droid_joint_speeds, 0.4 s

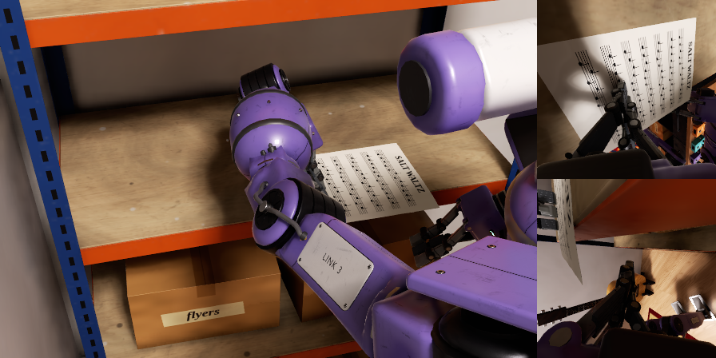R joints -17 5 46 120 77 -81 19, 265 -374 869, 68 41 -60, -52 -31 -80, 0. L joints 88 -14 -36 36 63 -90 9, 475 -344 964, -31 -30 -90, -65 -62 44, 0. Torso joints 512. Camera 68 535 1741, 40 -67 -62, -86 -51 1

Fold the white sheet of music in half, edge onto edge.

[0.00, 0.00, 0.00, 0.00, 0.00, 0.00, 0.00, 1.00, -0.04, 0.03, -0.03, 0.10, 0.02, -0.12, -0.17, 1.00, 0.000]
